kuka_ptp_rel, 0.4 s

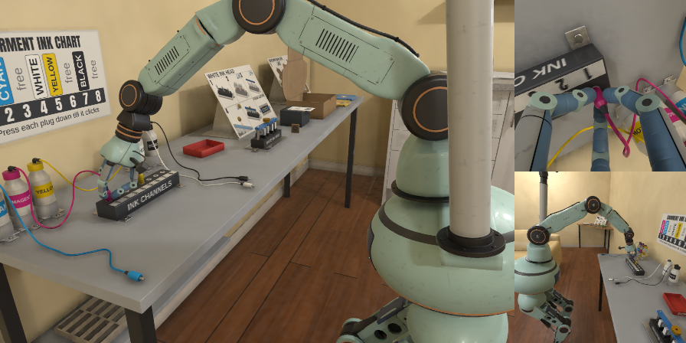R joints -10 46 73 22 31 -51, 667 173 60, 33 28 -90, 65 63 43, 9, tips 0 -14 143, 10 6 145, -10 6 145. Torso joints 247. Base. Camera -29 779 431, 40 -84 -36, -91 -42 -2

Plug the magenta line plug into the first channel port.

PTP_REL {A1 0.03, A2 -0.32, A3 0.09, A4 -0.11, A5 0.23, A6 0.11}
GRIP(3.5)
SET_thumb({thumb_x 0.0, thumb_y -19.3, thumb_z 10.5})
SET_index({index_x 29.4, index_y 16.5, index_z 23.1})
SET_middle({middle_x -26.7, middle_y 16.2, middle_z 22.1})
